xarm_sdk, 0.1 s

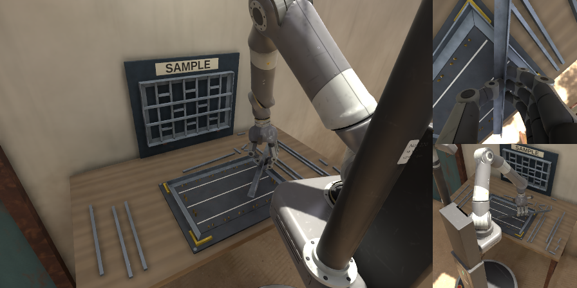R 478 41 103, -9 -15 -98, -51 -84 17, 0, tips 0 -11 175, 30 9 178, 0 9 178, -30 9 177. Base. Camera -252 412 680, 83 -18 -53, -20 -98 3
arm.set_servo_cartesian([477.7, 41.4, 103.2, 169.9, 0.2, -31.2])
arm.set_gripper_position(0)
arm.move_thumb(0.0, -11.4, 175.2)
arm.move_index(30.3, 9.3, 177.7)
arm.move_middle(0.0, 8.9, 177.7)
arm.move_ring(-30.3, 8.6, 177.2)
base.move(0.0, 0.0, 0.0)

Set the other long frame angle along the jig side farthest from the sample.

arm.set_servo_cartesian([455.8, 46.3, 104.8, 169.9, -0.2, -44.2])
arm.move_thumb(0.0, 12.5, 162.5)
arm.move_index(30.3, -3.6, 171.8)
arm.move_middle(0.0, -3.9, 171.8)
arm.move_ring(-30.3, -1.6, 173.1)
base.move(0.2, 0.0, 0.0)
